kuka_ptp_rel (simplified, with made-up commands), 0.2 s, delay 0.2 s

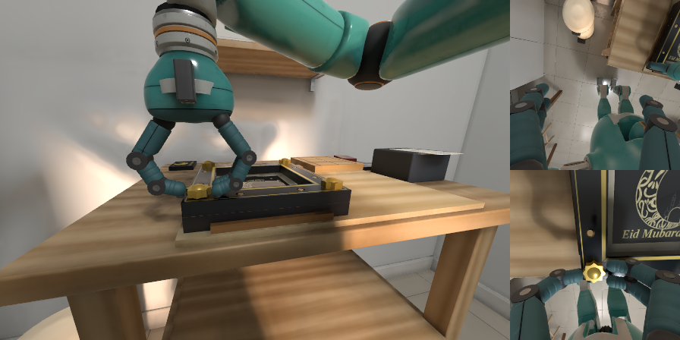R joints 109 48 -64 122 93 -98 -163, 385 -44 849, -1 0 -100, -16 -99 0, 29, tips 0 -24 130, 12 23 131, -12 22 130. L joints 149 83 -76 120 -50 104 -15, 359 192 1069, 0 0 -100, 0 -100 0, 126, tips 0 75 145, 12 -74 147, -12 -74 147. Torso joints 352. Base. Camera 178 -34 926, 91 -36 -22, -37 -93 0

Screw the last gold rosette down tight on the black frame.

R: PTP_REL {A1 -0.01, A2 0.01, A3 0.00, A4 0.04, A5 -0.01, A6 0.01, A7 1.41}
R: GRIP(19.7)
R: SET_thumb({thumb_x 0.0, thumb_y 5.4, thumb_z 0.0})
R: SET_index({index_x 0.0, index_y -4.3, index_z 0.1})
R: SET_middle({middle_x 0.0, middle_y -4.9, middle_z 0.1})
